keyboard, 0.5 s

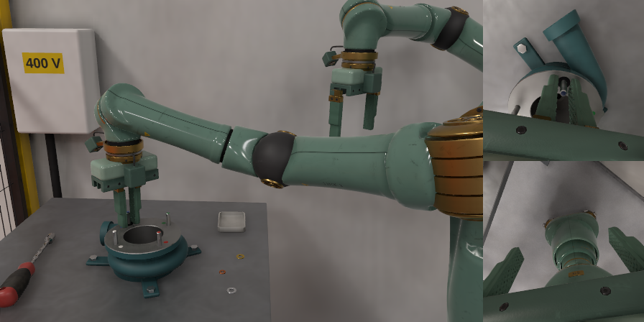R 228 202 845, 0 100 0, 73 0 68, 110. L -210 354 731, -1 100 -1, 74 1 68, 15. Camera 428, 0 31 95, 100 -1 0

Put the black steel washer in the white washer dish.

L> a1 r3 s1 x6
